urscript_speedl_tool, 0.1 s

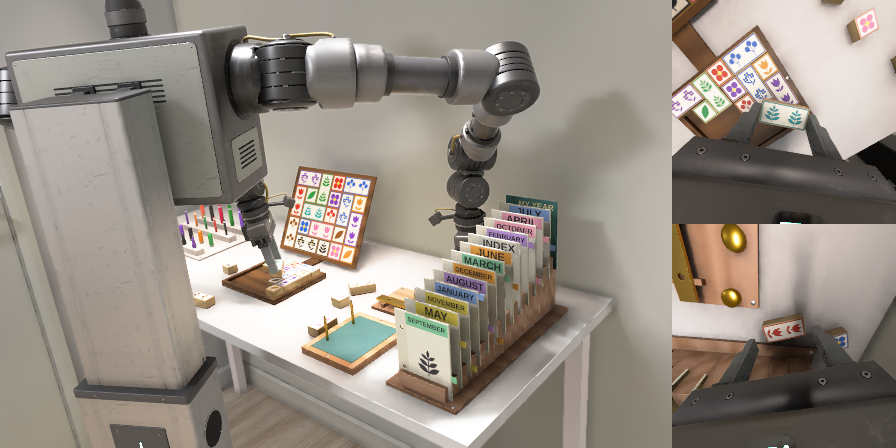R 247 595 1230, 3 100 -2, 42 0 91, 76. L -212 568 1366, 20 98 0, -1 0 -100, 62. Base. Camera 1452, -4 33 94, 99 11 0

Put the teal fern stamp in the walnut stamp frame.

speedl(in_tool([0.000, 0.000, 0.000, 0.00, 0.00, 0.00]), a=5) # right
rq_move(78) # right
speedl(in_tool([-0.057, -0.191, -0.012, 0.35, 0.10, -1.45]), a=5) # left
rq_move(129) # left
set_base([0.000, 0.000, 0.00])
